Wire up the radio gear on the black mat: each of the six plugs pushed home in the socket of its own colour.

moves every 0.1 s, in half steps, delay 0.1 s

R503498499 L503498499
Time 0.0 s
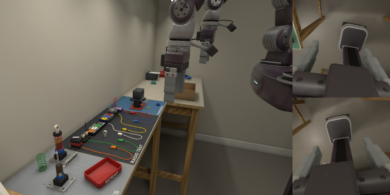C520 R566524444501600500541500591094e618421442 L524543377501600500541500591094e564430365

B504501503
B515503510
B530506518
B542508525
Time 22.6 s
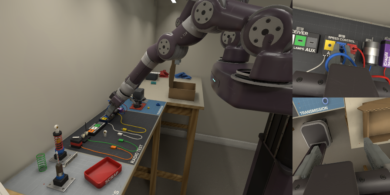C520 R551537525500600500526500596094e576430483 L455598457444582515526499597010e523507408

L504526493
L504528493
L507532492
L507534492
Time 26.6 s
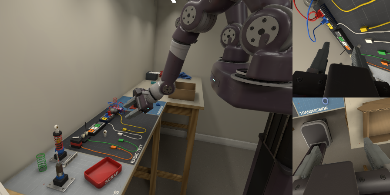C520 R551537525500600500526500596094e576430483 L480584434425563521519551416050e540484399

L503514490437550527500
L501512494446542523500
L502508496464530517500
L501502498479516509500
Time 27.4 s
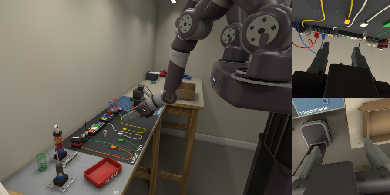C520 R551537525500600500526500596094e576430483 L481588433420556522474501404050e539489402

hold
L499512497500500500467
L497526496
L496536495500498500500
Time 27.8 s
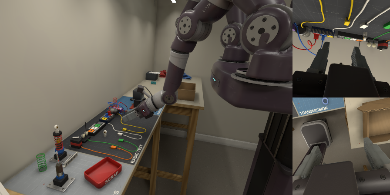C520 R551537525500600500526500596094e576430483 L480590433421557522474501403050e539491402

L496540495
L498540495
L500536496
L502530496
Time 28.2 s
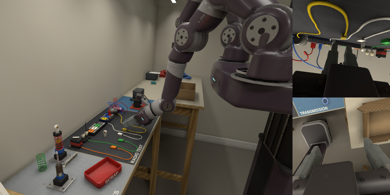C520 R551537525500600500526500596094e576430483 L479600432420556521475501403017e537501403

L502524496
L501518498
L501512498
hold
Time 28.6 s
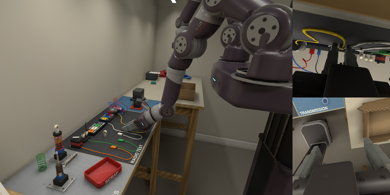C520 R551537525500600500526500596094e576430483 L479604432420556521475501403018e537505403

hold
hold
L501506498501500498483
hold
hold
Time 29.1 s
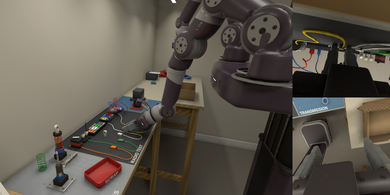C520 R551537525500600500526500596094e576430483 L479604432419555521475500403010e537506403

hold
L502504501
L502498501
L500488500
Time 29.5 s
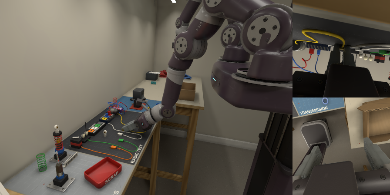C520 R551537525500600500526500596094e576430483 L479604432419556521475500403010e538506403

L499476502
L496464503504498497500
L492460502510492494500
L487462507523482492500
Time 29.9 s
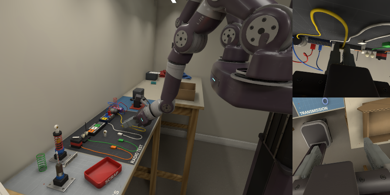C520 R551537525500600500527500596094e576430483 L478597433421557521477505403010e537498403

L485466510537472486500
L482470513550462480500
L478472515560452474500
L475476516564444471500
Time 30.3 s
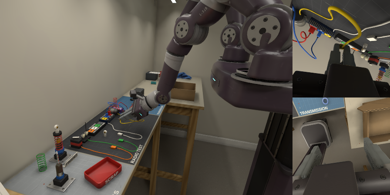C520 R551537525500600500526500596094e576430483 L474591437424561521508541409010e536492401

L474480518565442472500
L473484520565440472500
L471488520565438474500
L471492520563438473500
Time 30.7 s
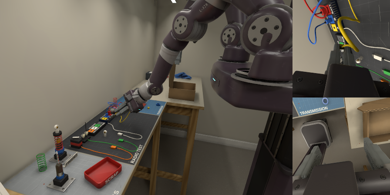C520 R551537525500600500526500596094e576430483 L467588441429568519554570454010e534491400

L471494520563436473500
L469498519560436474500
L469502519559434475500
L473506517557432474500
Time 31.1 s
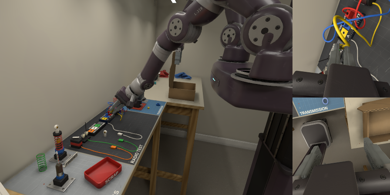C520 R551537525500600500526500596094e576430483 L460588447434573517575563520010e530493402

L476510514557432474500
L478512511555432475500
L482512508554430477500
L487512507548434479500
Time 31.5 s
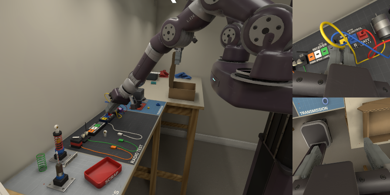C520 R551537525500600500526500596094e576430483 L456590449440578516561533572010e526496403

L489512503540442481500
L493512501531456485500
L496508500521472491500
L496504500512486495500
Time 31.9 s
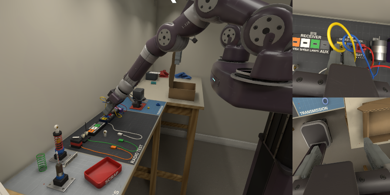C520 R551537525500600500526500596094e576430483 L453594451444582515530503595010e523500405

L498504499
hold
hold
hold
hold
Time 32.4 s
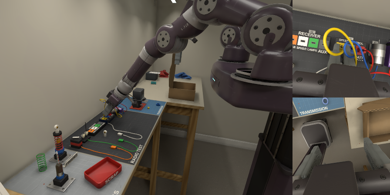C520 R551537525500600500526500596094e576430483 L453595451445582515526499597010e522501405

L499502497
L499504497499498502500
L501506498
L502506496
L502504496
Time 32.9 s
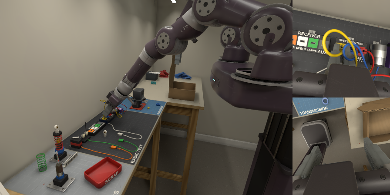C520 R551537525500600500526500596094e576430483 L453596451444582515525500597010e522503405

L502504496
L502506496
L500508496
L500510496
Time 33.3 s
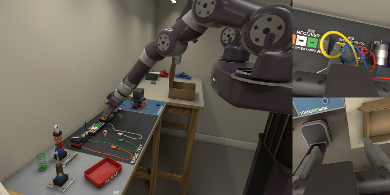C520 R551537525500600500527500596094e576430483 L453597451444582515525500597010e522505405

L502514496
L503522495
L504528493
L504530493
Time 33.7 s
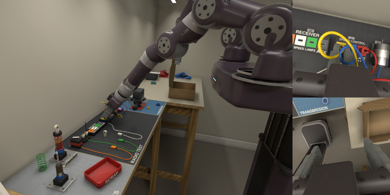C520 R551537525500600500526500596094e576430483 L453599451443581515525500597010e523508404

L507532492
hold
hold
L506522494
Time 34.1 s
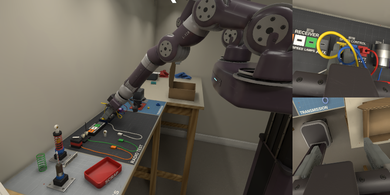C520 R552537525499600500526500596094e576430483 L453599451442580516525499597010e523509404

L503512495498500492506
L503504495
L500496496
hold
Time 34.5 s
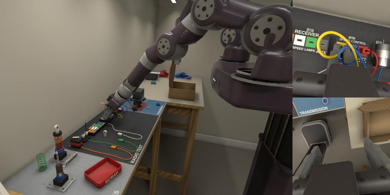C520 R551537525500600500526500596094e576430483 L453599451444581515525500597010e522507405

hold
L502496496
hold
L502496496500500500510
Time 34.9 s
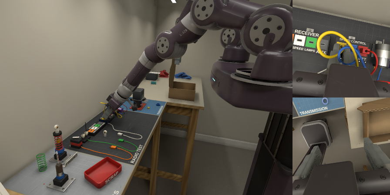C520 R551537525500600500527500596094e576430483 L452599451445582515525499597010e522506405

L502496496500500500503
L502494496
L505494496
L509490496
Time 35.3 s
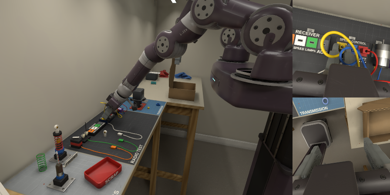C520 R551537525500600500526500596094e576430483 L452598451445582515525499597013e522505405

L514482496
L517474493
L526466489499502502500
L532458488496506503500
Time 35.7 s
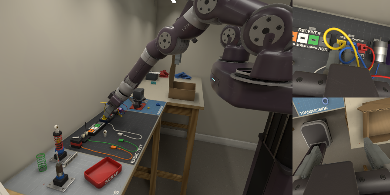C520 R551537525500600500526500596094e576430483 L455595450445582515525499597013e524502404

L533456486487520507500
L534456484476534510500
L534456480465552515500
L535460474454568521500
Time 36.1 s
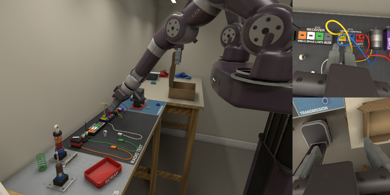C520 R551537525500600500526500596094e576430483 L462586448443580516539510592013e529492401

L536466467447574526500
Re499502502 L536472463442576527537e529466477
Re499504502 L532482458439578528500e522468480
Re500504500 L530492453439576528500e513472484
